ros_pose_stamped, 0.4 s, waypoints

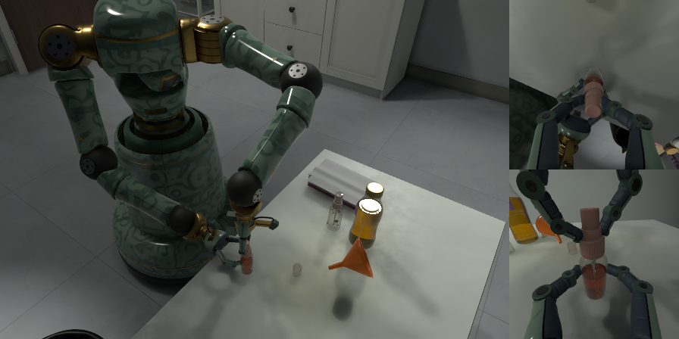R 491 181 41, 64 75 -14, 76 -65 1, 21, tips 0 -16 96, 0 15 95. L 496 186 81, 0 0 -100, 94 -33 0, 13, tips 0 10 94, 0 -13 95. Camera 1008 124 730, -76 12 -64, 16 99 0
right_pose: {position: {x: 0.4906, y: 0.1805, z: 0.0413}, orientation: {x: -0.684, y: -0.317, z: -0.597, w: 0.273}}
right_gripper: {position: 0.0210}
right_thumb: {thumb_x: 0.0000, thumb_y: -0.0165, thumb_z: 0.0956}
right_index: {index_x: 0.0000, index_y: 0.0155, index_z: 0.0951}
left_pose: {position: {x: 0.4958, y: 0.1855, z: 0.0809}, orientation: {x: 0.817, y: 0.577, z: -0.001, w: 0.000}}
left_gripper: {position: 0.0127}
left_thumb: {thumb_x: 0.0000, thumb_y: 0.0104, thumb_z: 0.0937}
left_index: {index_x: 0.0000, index_y: -0.0131, index_z: 0.0946}

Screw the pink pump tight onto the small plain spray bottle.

right_pose: {position: {x: 0.4907, y: 0.1821, z: 0.0410}, orientation: {x: -0.684, y: -0.319, z: -0.596, w: 0.275}}
right_gripper: {position: 0.0063}
right_thumb: {thumb_x: 0.0000, thumb_y: 0.0026, thumb_z: 0.0876}
right_index: {index_x: 0.0000, index_y: -0.0094, index_z: 0.0843}
left_pose: {position: {x: 0.4949, y: 0.1862, z: 0.0873}, orientation: {x: 0.797, y: 0.603, z: 0.002, w: 0.004}}
left_gripper: {position: 0.0341}
left_thumb: {thumb_x: 0.0000, thumb_y: 0.0244, thumb_z: 0.0958}
left_index: {index_x: 0.0000, index_y: -0.0266, index_z: 0.0961}
